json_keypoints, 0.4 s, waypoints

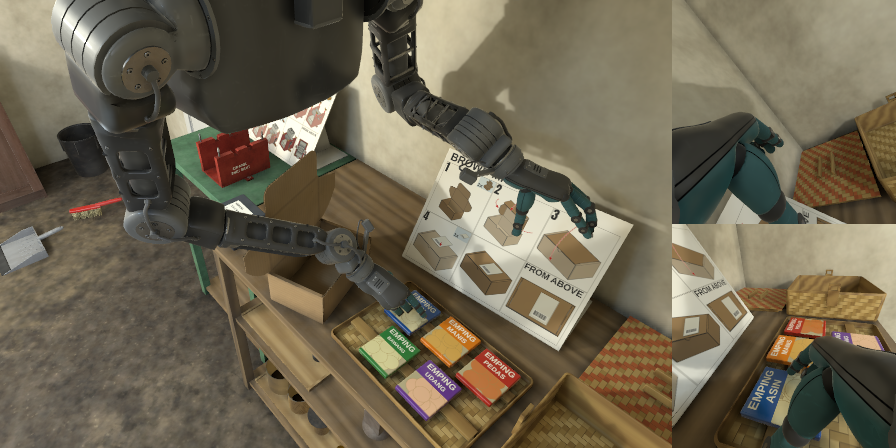R 221 145 40, 11 55 -83, 98 -17 1, 68, tips 15 -10 124, 15 102 124, 6 44 74, -10 41 66. L 432 252 302, 36 10 -93, -90 -24 -37, 96, tips 15 12 123, 21 -106 124, 4 -106 125, -13 -107 122. Base. Camera 562 -467 832, -52 57 -64, 74 67 0
{"right": {"points": [208.0, 79.6, 140.1, 177.4, 152.7, 39.9, 263.9, 137.5, 40.8], "thumb": [14.9, -9.8, 123.7], "index": [14.5, 102.1, 124.5], "middle": [6.5, 43.8, 74.4], "ring": [-10.3, 40.6, 65.9]}, "left": {"points": [388.9, 239.3, 413.0, 379.8, 238.1, 280.0, 483.9, 265.7, 323.2], "thumb": [15.1, 12.0, 123.1], "index": [21.1, -105.7, 124.2], "middle": [4.0, -106.2, 125.3], "ring": [-12.5, -106.9, 121.6]}, "base": [0.0, 0.0, 0.000]}

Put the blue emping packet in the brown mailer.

{"right": {"points": [228.2, 75.6, 151.8, 197.0, 148.8, 51.7, 283.8, 133.5, 52.3], "thumb": [15.1, -9.1, 123.7], "index": [15.5, 102.1, 124.5], "middle": [6.5, 43.1, 74.4], "ring": [-10.3, 41.1, 65.8]}, "left": {"points": [389.0, 239.1, 413.0, 379.9, 237.9, 280.0, 484.0, 265.4, 323.3], "thumb": [15.0, 11.9, 123.1], "index": [21.1, -105.6, 124.2], "ring": [-12.6, -106.9, 121.5]}, "base": [0.1, 0.0, 0.000]}
